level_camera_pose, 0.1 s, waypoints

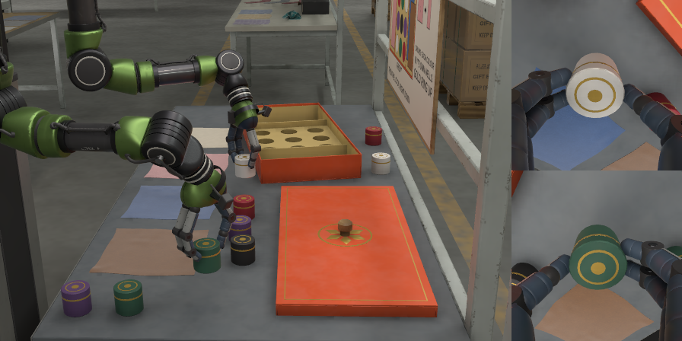R -102 569 1163, 0 100 0, -76 0 -65, 44, tips 0 -31 145, 12 30 147, -12 31 147. L -38 577 1680, 0 100 0, 53 0 -85, 44, tips 0 31 145, 12 -31 146, -12 -30 147. Base. Camera 1480, -1 34 94, 100 2 0
R475642541500600500424500435044t500500500i500500500m500500500 L490644670500600500553500415044t500500500i500500500m500500500 B500500500

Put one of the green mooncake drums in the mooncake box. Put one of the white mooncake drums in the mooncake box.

R475639557500600500428500431030t500515496i500488497m500487497 L488640669500600500542500409030t500486497i500513497m500513497
